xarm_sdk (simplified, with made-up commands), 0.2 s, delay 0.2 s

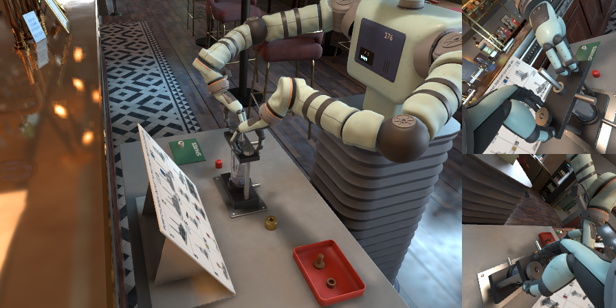R 480 -66 211, 0 0 -100, -44 90 0, 38, tips 13 13 105, 20 64 105, 5 65 105. L 480 60 211, -1 0 -100, -93 38 1, 38, tips 13 -14 104, 20 -65 105, 5 -64 105. Base. Camera 783 818 750, -26 -78 -56, -95 31 1
right.set_servo_cartesian([480.3, -65.8, 211.4, -180.0, 0.2, -153.9])
right.set_gripper_position(404)
right.move_thumb(12.6, 13.5, 104.6)
right.move_index(20.4, 64.2, 105.0)
right.move_middle(5.0, 64.6, 105.0)
left.set_servo_cartesian([479.9, 60.1, 211.3, 179.5, -0.1, -112.1])
left.set_gripper_position(402)
left.move_thumb(12.8, -13.7, 104.3)
left.move_index(20.4, -64.6, 105.2)
left.move_middle(5.4, -64.4, 105.0)
base.move(0.0, 0.0, 0.0)

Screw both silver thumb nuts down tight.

right.set_servo_cartesian([481.0, -64.6, 211.9, -180.0, -0.1, -111.7])
right.set_gripper_position(403)
right.move_thumb(12.7, 13.6, 104.6)
right.move_middle(5.0, 64.1, 104.9)
left.set_servo_cartesian([481.1, 59.2, 212.4, 180.0, 0.0, -69.6])
left.set_gripper_position(407)
left.move_thumb(12.7, -13.8, 104.3)
left.move_index(20.3, -64.0, 105.1)
left.move_middle(5.4, -63.8, 104.9)
base.move(0.1, 0.2, 0.0)
